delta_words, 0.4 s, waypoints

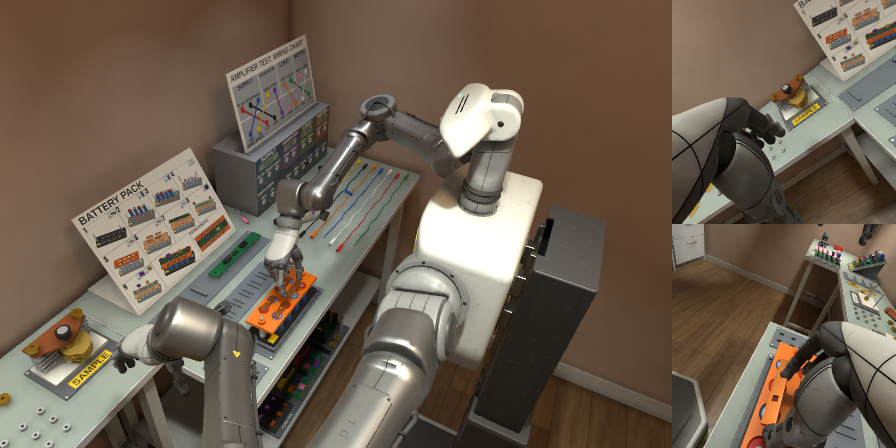R -64 903 885, 22 97 -14, -51 0 -86, 36, tips 12 13 134, 17 83 135, 7 48 69, -11 45 62. L -274 766 521, 0 100 0, 89 0 -46, 104, tips 9 10 133, 25 -112 135, 7 -113 135, -11 -113 131. Base. Camera 1013, 3 62 79, 100 -5 0

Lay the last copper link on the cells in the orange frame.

R right 9 down 14 away 25 tipnear 2 tipright 4 close 15t500507500i500493499m500499500r500499500 L right 0 B500500500
